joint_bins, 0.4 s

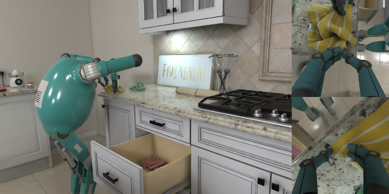R joints 117 36 -78 110 -81 85 -139, 373 37 931, 0 1 -100, 53 85 1, 35, tips 0 -27 145, 12 25 147, -12 25 146. L joints 102 103 -77 131 -58 59 -130, 372 213 964, 1 -47 -88, -100 -9 3, 0, tips 0 10 146, 12 -5 147, -12 -5 147. Torso joints 421. Base. Camera -569 -1666 1242, 58 79 -19, 80 -60 -3

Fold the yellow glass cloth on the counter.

128 126 128 125 128 128 127 48 128 133 128 128 122 128 128 122 127 128 128 128 128 128 128 128 1 128 128 128 128 128 128 128 128 128 128 128 128 128
